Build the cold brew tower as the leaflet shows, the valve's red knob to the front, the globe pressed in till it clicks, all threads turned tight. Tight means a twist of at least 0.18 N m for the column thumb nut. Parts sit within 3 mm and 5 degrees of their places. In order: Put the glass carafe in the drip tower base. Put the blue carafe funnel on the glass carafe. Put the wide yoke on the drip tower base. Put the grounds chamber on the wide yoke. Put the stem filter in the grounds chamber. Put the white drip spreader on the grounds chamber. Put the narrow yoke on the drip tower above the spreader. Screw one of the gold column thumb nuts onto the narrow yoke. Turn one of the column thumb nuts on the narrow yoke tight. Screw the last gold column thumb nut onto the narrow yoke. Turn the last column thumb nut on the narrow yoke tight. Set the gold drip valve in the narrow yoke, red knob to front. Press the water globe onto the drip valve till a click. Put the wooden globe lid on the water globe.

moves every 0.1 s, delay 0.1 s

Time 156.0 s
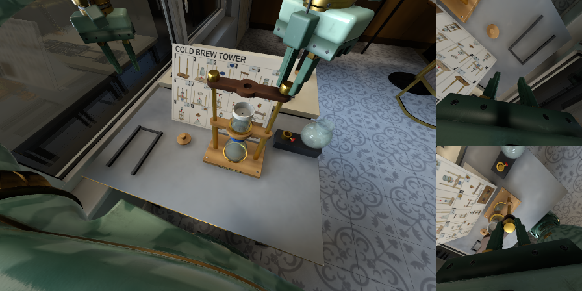C557 R537550319500600501549501413025e588500267 L436564358500600500403500476038e388529309 E522557

R499499499499553500500
R499499499499554500500
R499499499500554500500
R499499500500553500500
R499499500500553500500
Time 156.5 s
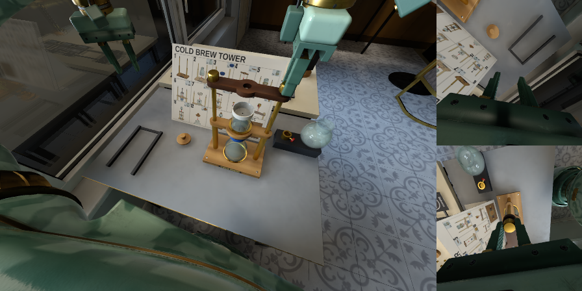C557 R537550319499600501455500411025e588501268 L436564358500600500403500476038e388529309 E522557

R500499500500554500500
R500499501499554500500
R500499501499554500500
R500499501500554500500
R500499501500554499500
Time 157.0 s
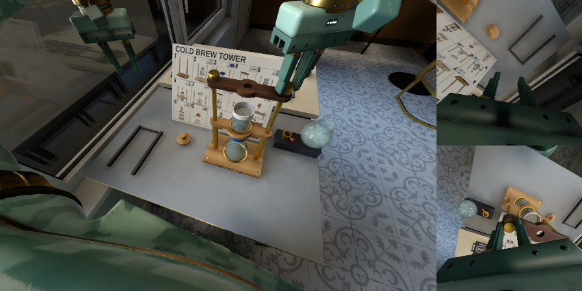C557 R537550319499600500401499490025e589503269 L436564359500600500403500476038e388529309 E522557

R501499501500554499500
R501499501500554499500
R501499501500554499500
R501499501500554499500
R502499501500554499500
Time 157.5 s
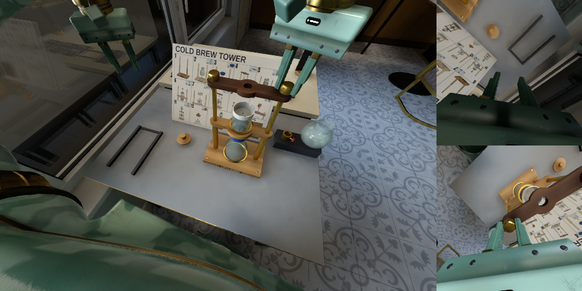C557 R536550319499600500438499578025e589504269 L436564358500600500403500476038e388529309 E522557

R502499501500554499500
R502499500499554499500e501505502
R502499500499554499500
R502499500499554499500
R502499499499554499500
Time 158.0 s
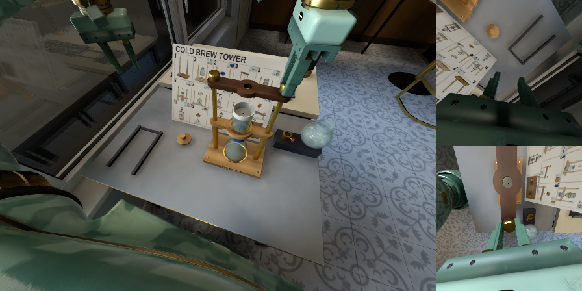C557 R536550319499600501532500595025e590507270 L436564359500600500403500476038e388529309 E522557

R502499499499554500500
R502499499499550500500
R502499499499531500500
R501499498499512500500
hold
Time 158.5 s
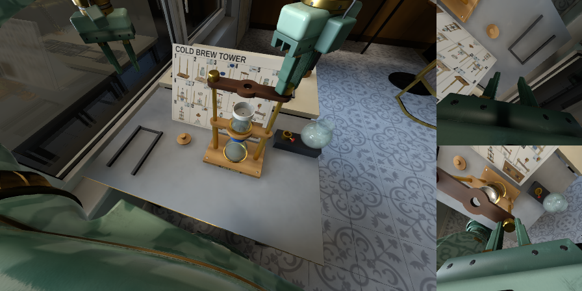C557 R536550319499600501589500545025e590509271 L436564359500600500403500476038e388529309 E522557

hold
R500499499500500500500
hold
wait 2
R500499499500500500513
hold
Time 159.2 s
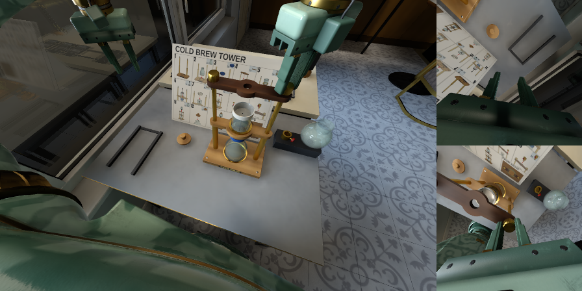C557 R536550319499600501590500544038e590509271 L436564359500600500403500476038e388529309 E522557

R500499499500498500500
R501500499500480500500
R501499499500459500500
R501499499500447500500
R500499499500445500500
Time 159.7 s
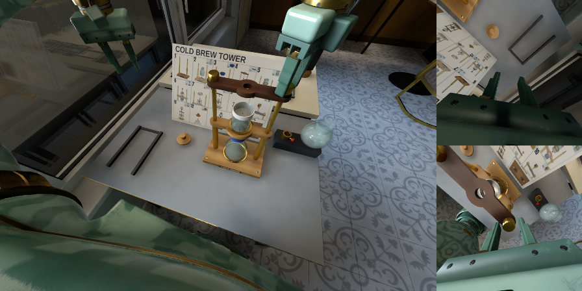C557 R537550319499600500557500582038e590507271 L436564359500600500403500476038e388529309 E522557

R500500499500445500500
R500499499501444500500
R500499499501444501500
R500499499500445500500
R500499500500445500500
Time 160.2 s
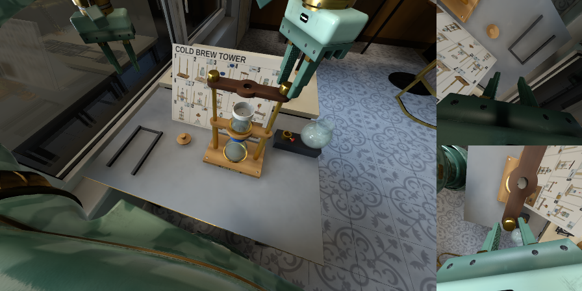C557 R537550319499600500459499591038e589504269 L436564359500600500403500476038e388529309 E522557

R500500500500445500500
R500500499500444500500
R500499499501444500500
R500499499501445501500
R500499499500445501500
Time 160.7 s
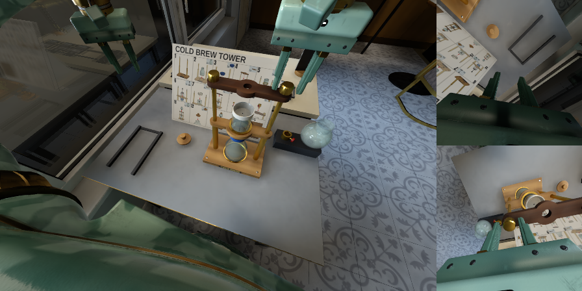C557 R537550319499600501401499512038e589502268 L436564359500600500403500476038e388529309 E522557

R500499500500444500500
R500500500500444500500
R500500499500445500500
R500499499500445500500
R500499499501445500500
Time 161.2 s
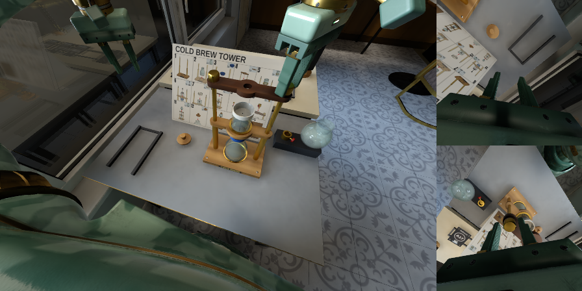C557 R537550319500600500439500421038e588501268 L436564359500600500403500476038e388529309 E522557

R500499500500444501500
R500499500500444501500
R500500499500445500500
R500500499500445500500
R500499499500444500500
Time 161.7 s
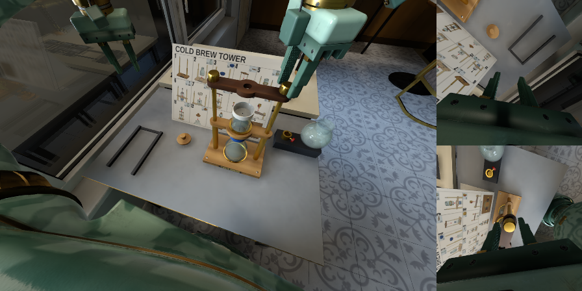C557 R537550319500600500537500407038e588500267 L436564359500600500403500476038e388529309 E522557

R500499499500444500500
R500500499500445501500
R500500500500445501500
R500499500500446500500
R500499499501463500500
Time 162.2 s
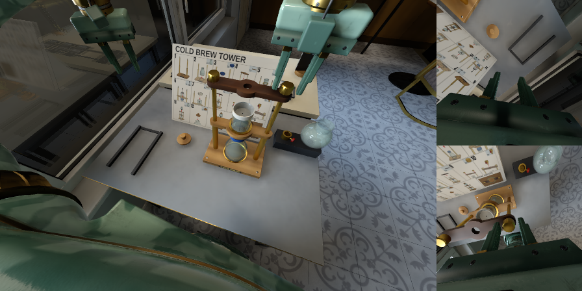C557 R537550319499600500599501484038e587499267 L436564359500600500403500476038e388529309 E522557

R499499499500485500500
R500499499500497500500
R500499500500500500462
hold
hold
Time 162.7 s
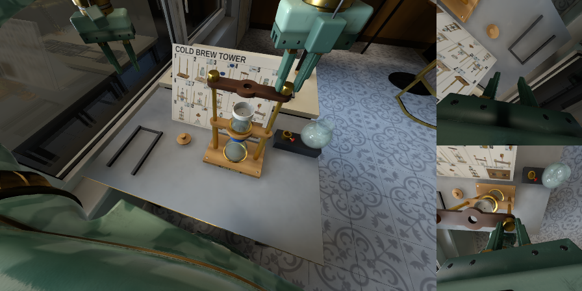C557 R537550319499600500600501497025e588499267 L436564359500600500403500476038e388529309 E522557

hold
R501500499500502500500
R501500499500519499500
R501500499500541499500
R501500499500553500500
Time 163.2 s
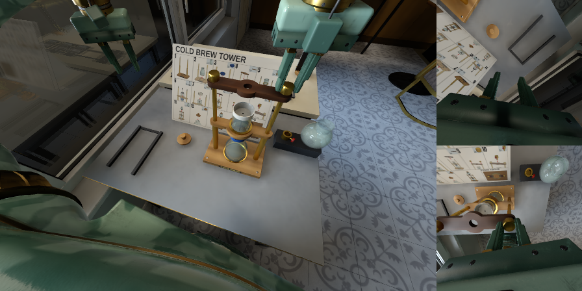C557 R537550319499600500595501468025e588499267 L436564359500600500403500476038e388529309 E522557

R501500499500555500500
R501500499500555499500
R501500500500556499500
R501500500499556500500
R501500499499556500500
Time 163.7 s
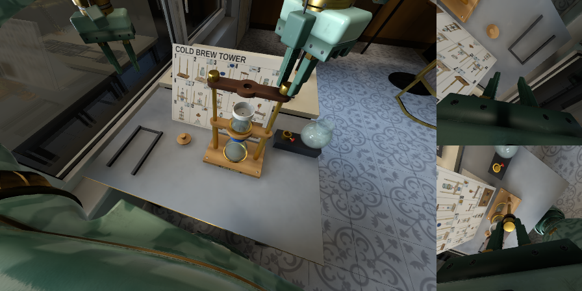C557 R537550319499600501522501403025e588500267 L436564359500600500403500476038e388529309 E522557

R501500499500556499500
R501500499499556499500
R501500500499556499500
R501499500500556499500e501504502
R501499500500556500500
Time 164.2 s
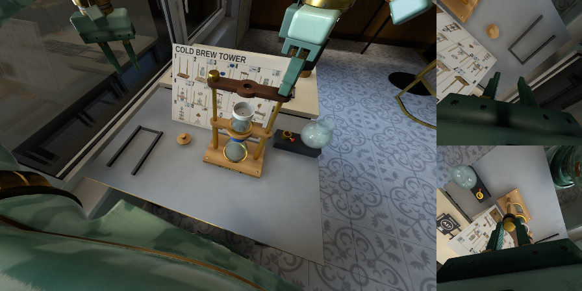C557 R537550319500600500428500431025e588501268 L437564359500600500403500476038e388529309 E522557

R501499500500556500500
R501499500500556500500
R501499500500556500500
R501499500500556499500
R501499500499556500500
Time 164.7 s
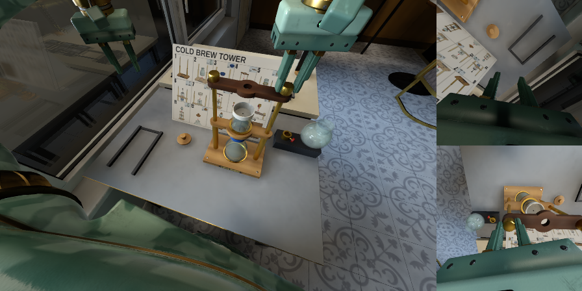C557 R537550319499600501404499527025e589503269 L437564359500600500403500476038e388529309 E522557

R501499500499556500500
R501499500500556499500
R501499500500556499500
R501499500500556499500
R501499500500556499500
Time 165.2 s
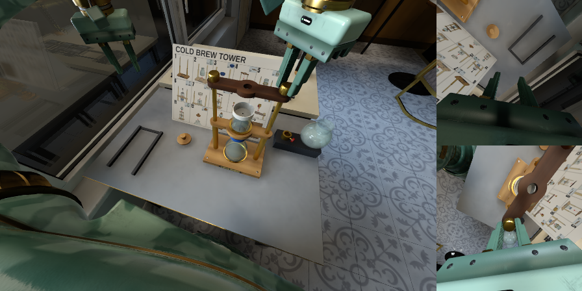C557 R537550319499600501474499597025e590505270 L437564359500600500403500476038e388529309 E522557

R501499500499556500500
R501499500499556500500
R501499500499556500500
R501499500499556499500
R501499499500554500500
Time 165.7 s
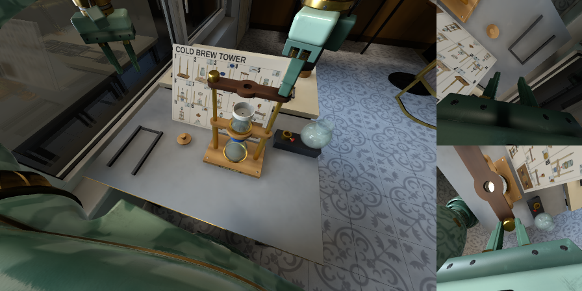C557 R537550319500600500570500572025e590507271 L437564359500600500403500476038e388529309 E522557

R501499499500537500500
R501499499500516500500
hold
hold
R501499500500500500513
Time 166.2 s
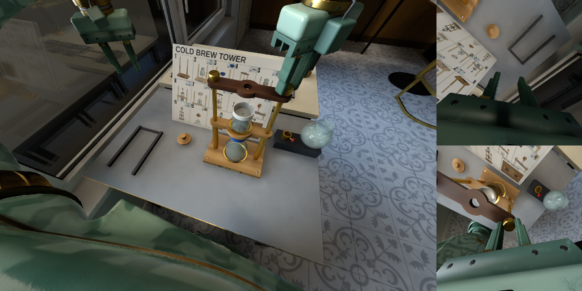C557 R537550319499600501590500545025e590508271 L437564359500600500403500476038e388529309 E522557

hold
R500499499
hold
R499499499500498500500
R500500499500481500500
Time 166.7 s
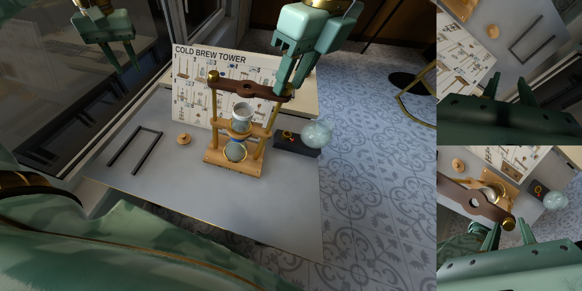C557 R537550319499600501589500545038e590508271 L437564359500600500403500476038e388529309 E522557

R500500499500460500500
R500499499500448500500
R500499499500445500500
R500499500500444500500
R500500500500444500500
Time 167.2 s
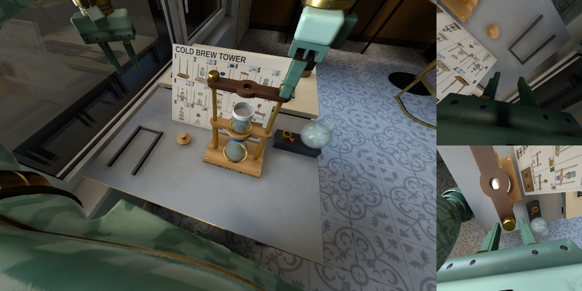C557 R537550319499600500520500598038e589505270 L437564359500600500403500476038e388529309 E522557

R500500499501444500500
R500499499501445500500
R500499499500445500500
R500499500500444500500
R500499500500444501500
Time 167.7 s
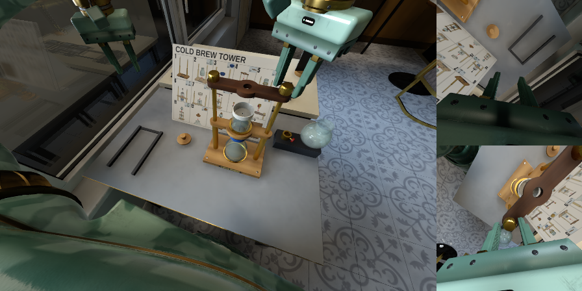C557 R537550319500600500426500567038e589503269 L437564359500600500403500476038e388529309 E522557

R500499499500445501500
R500500499501445500500
R500500499501444500500
R500499499500444500500
R500499500500445500500
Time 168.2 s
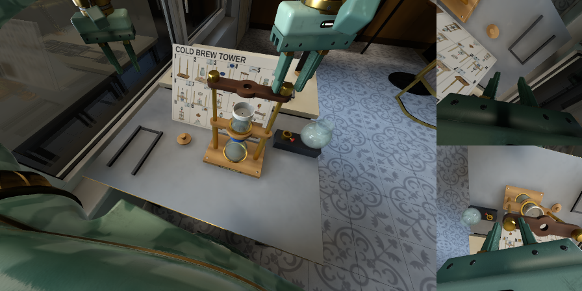C557 R537550319500600500405500470038e588501268 L437564359500600500403500476038e388529309 E522557

R500499500500445500500
R500499499500445500500
R500499499500445501500
R500500499500444501500
R500500500500444500500
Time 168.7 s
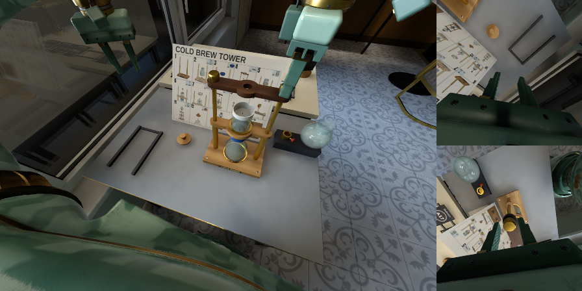C557 R537550319499600500476500403038e588500268 L437564359500600500403500476038e388529309 E522557

R500500500500445500500
R500499499500445501500
R500499499500445501500
R500499499501444500500
R500500499501444500500
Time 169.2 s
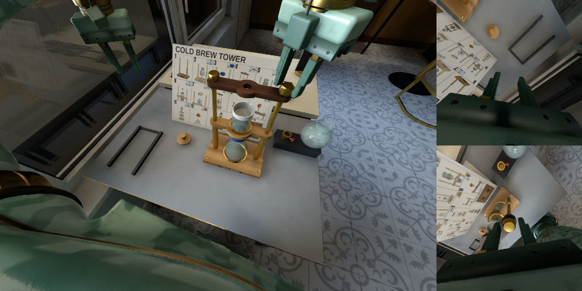C557 R537550319499600501571501430038e588499267 L437564359500600500403500476038e388529309 E522557

R500500499500445500500
R500499500500446500500
R500499500500463500500
R500499499500485500500
hold
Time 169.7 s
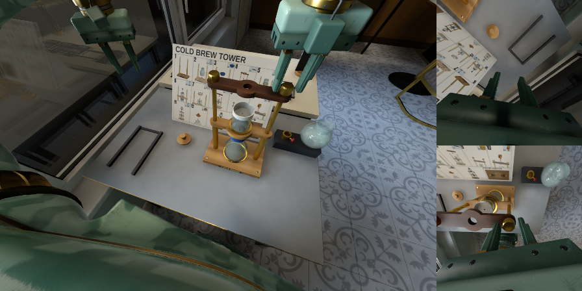C557 R537550319499600500600501497038e588499267 L437564359500600500403500476038e388529309 E522557

R500499499500500500462
hold
hold
hold
R501500500500502500500
R501500500500519500500
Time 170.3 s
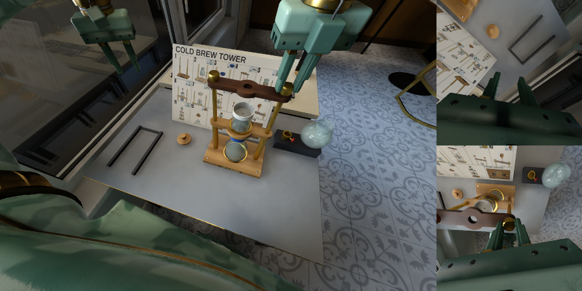C557 R537550319499600500600501496025e588499267 L437564359500600500403500476038e388529309 E522557

R501500500500541499500
R501500500500553499500
R501500500500556500500
R501500500500556500500
R501500500500556499500
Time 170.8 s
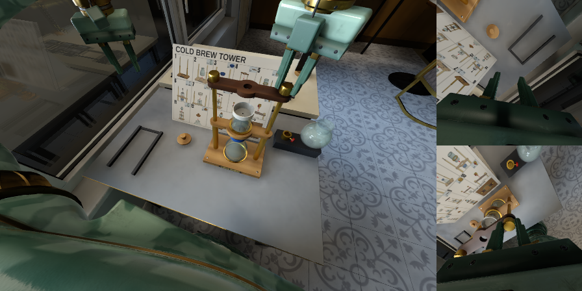C557 R537550319499600500560501420025e588500267 L437564359500600500403500476038e388529309 E522557

R501500500500556499500
R501499500500556500500
R501499500499557500500e501504502
R501499500499557500500
R501499500500556499500
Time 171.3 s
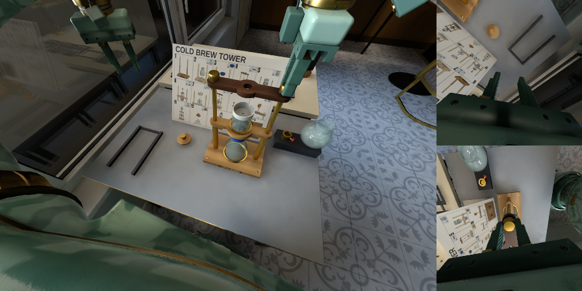C557 R537550319499600500461500408025e588501268 L436564359500600500403500476038e388529309 E522557

R501499499500556499500
R501499499500556499500
R501499499500556500500
R501499499500556500500
R501499499499556500500
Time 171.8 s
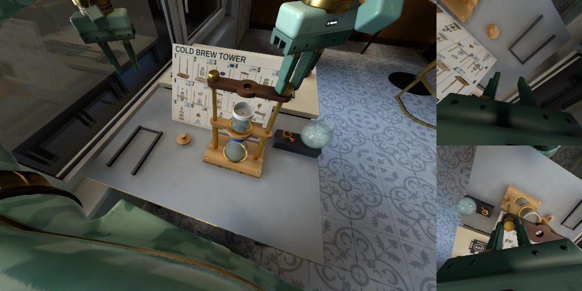C557 R537550319499600501401499486025e589502268 L436564359500600500403500476038e388529309 E522557

R501499499499556500500
R501499499499556500500
R501499499500556499500
R501499499500556499500
R500499499499555499500
